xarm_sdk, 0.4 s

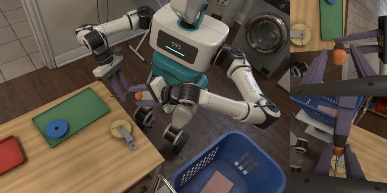R 454 -43 257, 0 61 -79, 100 0 0, 26. L 454 3 292, 1 -75 -66, -1 -66 75, 56. Base. Camera 911 290 999, -54 -29 -79, -57 81 9
right.set_servo_cartesian([454.5, -42.8, 256.6, 179.8, -37.5, 90.0])
right.set_gripper_position(175)
left.set_servo_cartesian([454.2, 2.9, 291.9, 131.1, -0.6, 0.0])
left.set_gripper_position(372)
base.move(0.0, 0.0, 0.0)

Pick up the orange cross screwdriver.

right.set_servo_cartesian([454.4, -42.9, 256.6, 179.8, -37.6, 90.0])
right.set_gripper_position(0)
left.set_servo_cartesian([454.8, -15.4, 276.3, 131.0, -0.7, 0.1])
